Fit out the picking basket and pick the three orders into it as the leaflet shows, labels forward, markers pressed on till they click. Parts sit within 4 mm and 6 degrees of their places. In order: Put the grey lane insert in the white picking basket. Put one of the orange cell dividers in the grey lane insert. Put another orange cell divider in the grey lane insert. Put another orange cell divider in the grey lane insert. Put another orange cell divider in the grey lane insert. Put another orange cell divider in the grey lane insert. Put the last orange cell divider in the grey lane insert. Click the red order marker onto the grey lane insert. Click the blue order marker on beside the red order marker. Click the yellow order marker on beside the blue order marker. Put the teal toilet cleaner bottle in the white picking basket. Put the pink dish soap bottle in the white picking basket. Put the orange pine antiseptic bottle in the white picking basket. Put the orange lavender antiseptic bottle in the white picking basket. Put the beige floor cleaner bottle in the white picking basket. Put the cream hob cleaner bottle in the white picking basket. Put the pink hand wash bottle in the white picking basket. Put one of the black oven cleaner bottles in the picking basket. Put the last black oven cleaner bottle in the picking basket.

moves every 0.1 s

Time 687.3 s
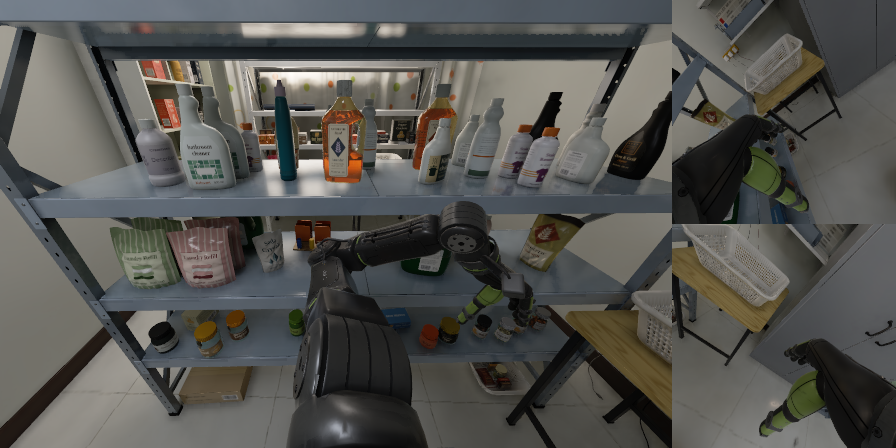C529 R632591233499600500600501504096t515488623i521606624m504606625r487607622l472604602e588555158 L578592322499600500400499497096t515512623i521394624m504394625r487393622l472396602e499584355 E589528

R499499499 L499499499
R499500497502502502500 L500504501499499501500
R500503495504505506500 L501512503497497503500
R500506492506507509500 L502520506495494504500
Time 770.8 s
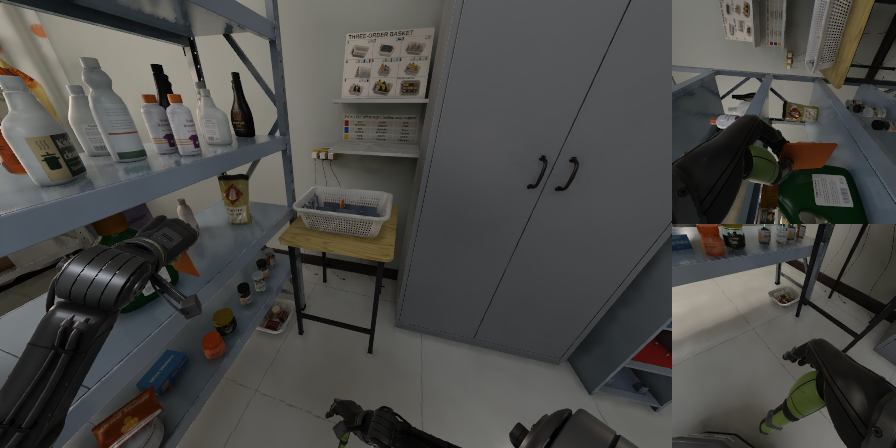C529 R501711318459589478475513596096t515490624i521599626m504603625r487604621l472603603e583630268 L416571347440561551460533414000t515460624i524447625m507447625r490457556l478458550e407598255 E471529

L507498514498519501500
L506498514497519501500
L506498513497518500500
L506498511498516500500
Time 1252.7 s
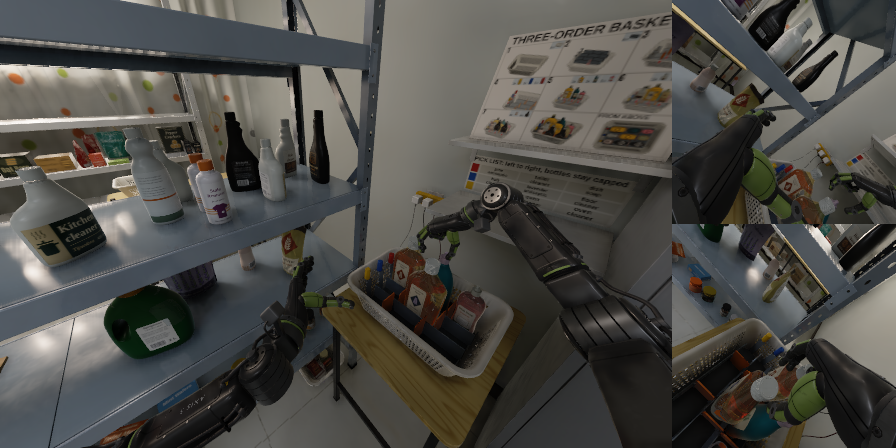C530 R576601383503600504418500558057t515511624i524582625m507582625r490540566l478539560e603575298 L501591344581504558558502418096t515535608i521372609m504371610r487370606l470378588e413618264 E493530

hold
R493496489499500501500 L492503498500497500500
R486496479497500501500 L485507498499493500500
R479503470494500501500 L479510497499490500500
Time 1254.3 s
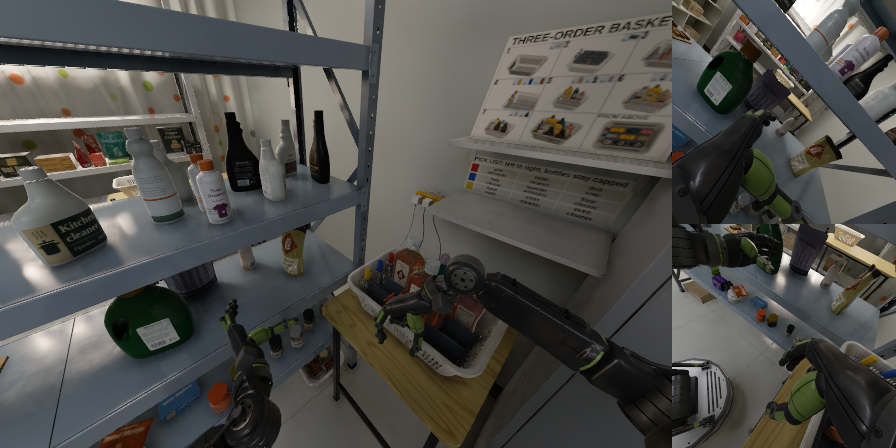C530 R536624323493594465418514556057t515511624i524582625m507582625r490540566l478539560e616591279 L459611338527512596596499473096t515535608i521372609m504371610r487370606l470378588e414628243 E493530

R481527461492505501500 L472508485499486500500e500503487
R487532462493507500500 L471507483499486500500e499503486
R493536464494509500500 L471506482498487500500e499503486
R498539466495512499500 L472505481498487500500e499502487
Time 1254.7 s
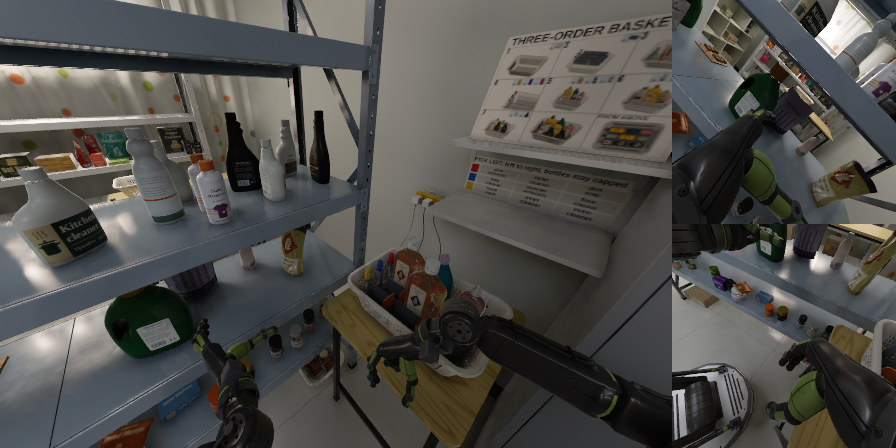C530 R531639306488589457425520563057t515511624i524582625m507582625r490540566l478539560e618595272 L446615331507515599600498494096t515535608i521372609m504371610r487370606l470378588e413629237 E493530

R502542468495514498500 L472506480499486500500e504505483
R505543470496514497500 L472506481499486499500e509507479
R506544471496514497500 L472506481498486499500e513508477
R507544471496515497500 L471506481498486500500e517509475
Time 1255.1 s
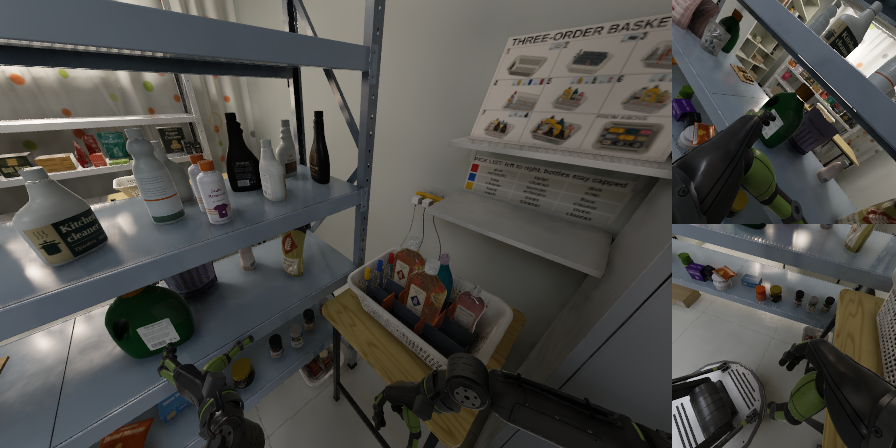C530 R533658293481587454442528576057t515511624i524582625m507582625r490540566l478539560e622598261 L433618322486517597599498515096t515535608i521372609m504371610r487370606l470378588e416632228 E493530

R507544471497515497500 L471506481498486500500e519508475
R507543471497515497500 L471506481499486500500e512504481
R507544471496515497500 L472506482499486500500e511503484
R507545472496515497500 L473506483498487500500e514504485
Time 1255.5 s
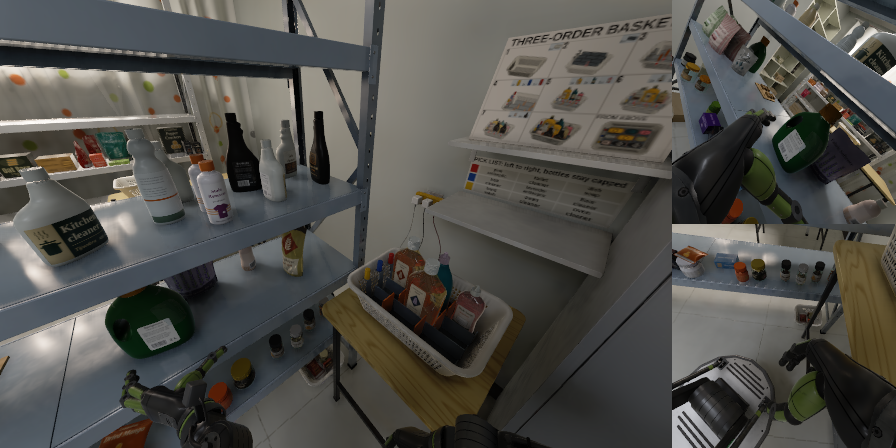C530 R536678281474585454462535586057t515511624i524582625m507582625r490540566l478539560e622602250 L419621314466520592594499535096t515535608i521372609m504371610r487370606l470378588e422634219 E493530

R507543473497515497500 L475505485498488500500e511503488
R507544471496515496500 L479504488499490500500e511503491
R507544471496515496500 L485503491500493500500e514503492
R507543472496515497500 L492501495500496500500e511503495
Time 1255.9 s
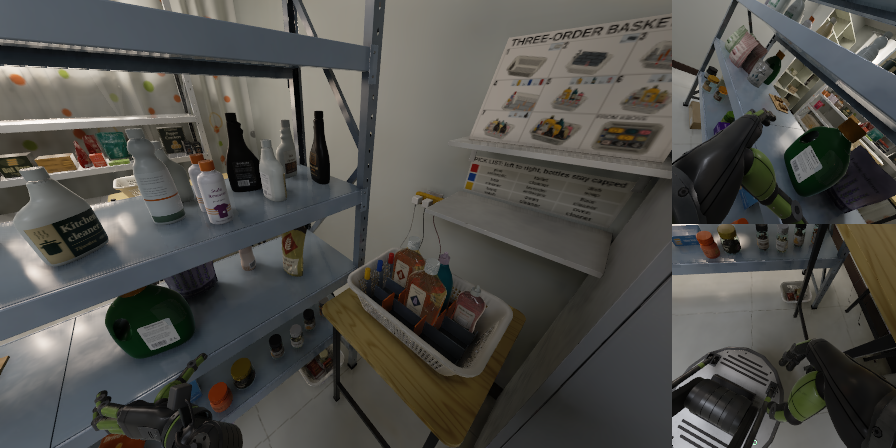C530 R539698269468583455485542589057t515511624i524582625m507582625r490540566l478539560e618609237 L411622309455521587589499546096t515535608i521372609m504371610r487370606l470378588e427635214 E493530

R507543472496515497500
R507543472497515496500
R507543472497515496500
R507544471496515497500
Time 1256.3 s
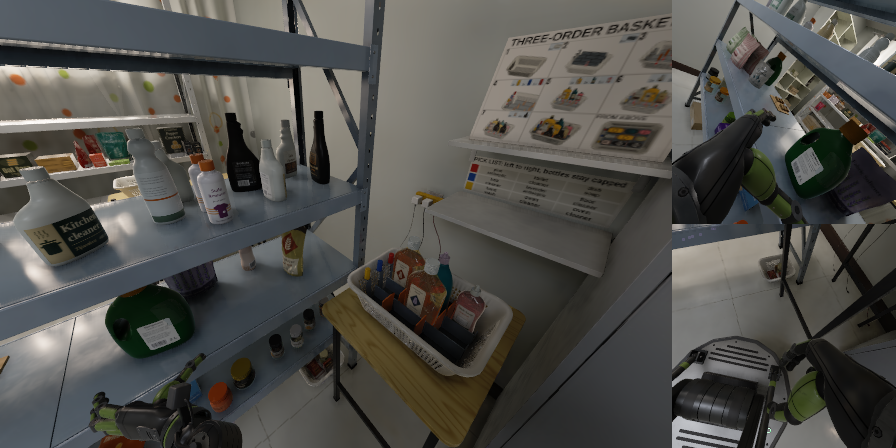C530 R542717257461582459508548588057t515511624i524582625m507582625r490540566l478539560e609617223 L411622309454521586588499547096t515535608i521372609m504371610r487370606l470378588e428635214 E493530

R507544472496515497500
R507543472496514497500
R506540473496514497500
R505533478497512497500
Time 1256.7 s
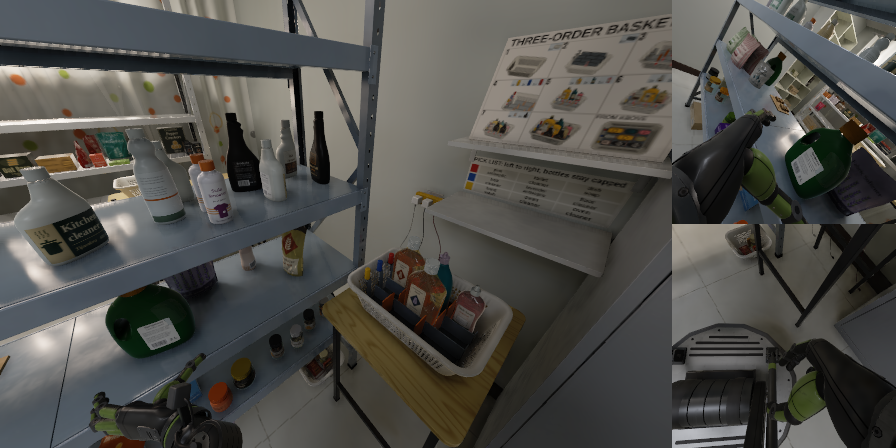C530 R545736245456581462528552580057t515511624i524582625m507582625r490540566l478539560e596623213 L411622309454521586588499547096t515535608i521372609m504371610r487370606l470378588e428635214 E493530

R503524484498509497500
R502513492
hold
hold
R500499500
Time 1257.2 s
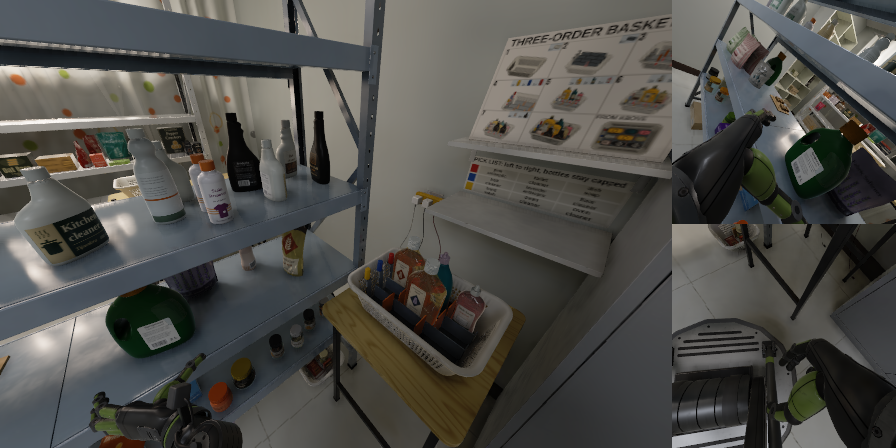C530 R546741242455582464534553578057t515511624i524582625m507582625r490540566l478539560e590626210 L411622309454521586588499547096t515535608i521372609m504371610r487370606l470378588e429635214 E493530

hold
hold
R500500502 L500501501
R500501503 L500502503
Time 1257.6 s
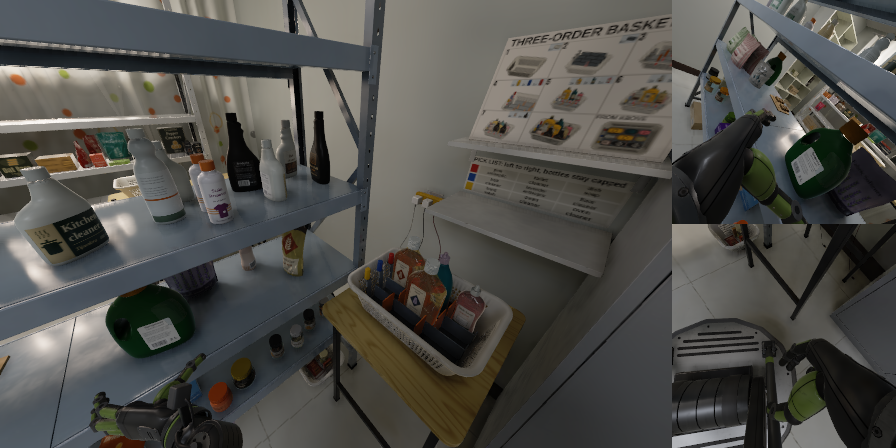C530 R546741242455582464534553578057t515511624i524582625m507582625r490540566l478539560e590626210 L411622309454521586588499547096t515535608i521372609m504371610r487370606l470378588e429635215 E493530

hold
hold
hold
B500500502
B502503509
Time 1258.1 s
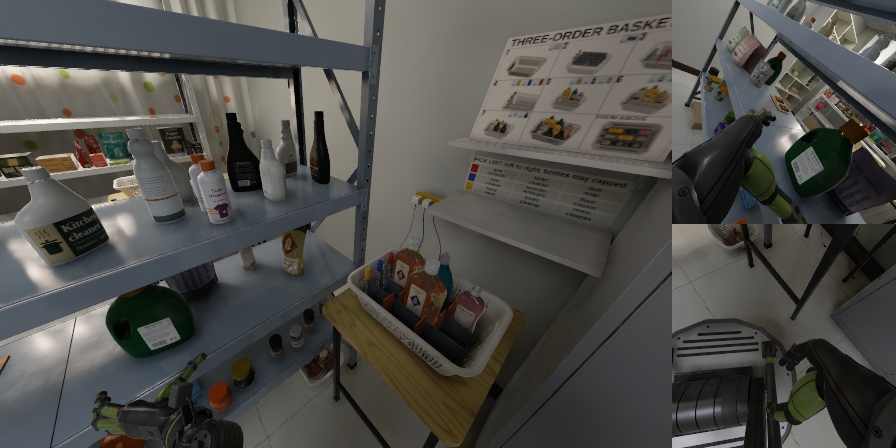C530 R546741242455582464534553578057t515511624i524582625m507582625r490540566l478539560e589626210 L411623310454521586588499547096t515535608i521372609m504371610r487370606l470378588e429636215 E493530

B505507522
B507511536
L497501502 B509515548
B511519558
